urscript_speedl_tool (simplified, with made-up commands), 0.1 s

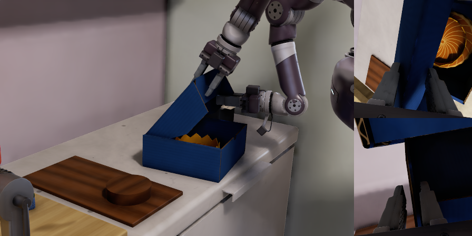R 151 387 1426, -93 5 36, -36 2 -93, 24. L 82 321 1306, -44 88 19, 81 48 -33, 40. Base. Camera 555, 1 30 95, 100 -4 0

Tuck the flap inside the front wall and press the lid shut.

right: speedl(in_tool([0.000, 0.000, 0.000, 0.00, 0.00, 0.00]), a=5)
right: rq_move(153)
left: speedl(in_tool([0.000, 0.000, 0.000, 0.00, 0.00, 0.00]), a=5)
left: rq_move(148)
set_base([0.000, 0.000, 0.00])
